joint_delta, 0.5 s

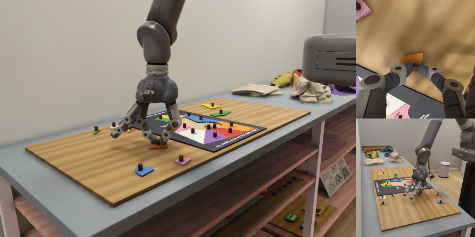R joints -27 46 -2 107 -2 28 -23, 536 231 41, 3 3 -100, 79 61 4, 6, tips 0 -17 176, 30 117 163, 0 12 178, -30 117 163. Torso joints 809. Base. Camera -153 670 315, 77 -58 -26, -60 -80 -3

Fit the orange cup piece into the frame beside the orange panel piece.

R499464495512494527500494t500508497i500492505m500486494r500492506 B500500500
